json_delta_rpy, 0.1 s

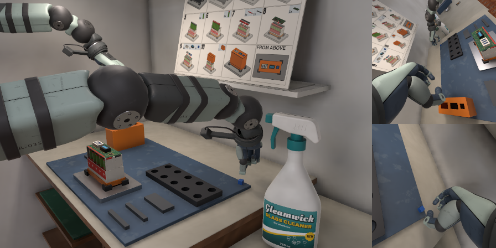R 722 -166 41, 0 0 -100, 83 56 0, 9, tips 14 24 91, 15 55 91, 5 36 63, -8 34 55. L 562 232 210, 0 0 -100, -59 81 0, 12, tips 14 -22 90, 14 -57 91, 6 -37 62, -8 -34 56. Base. Camera 192 -672 378, 55 79 -28, 81 -58 -2

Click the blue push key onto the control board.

{"right": {"position": {"x": -0.4, "y": 0.2, "z": -0.5}}}
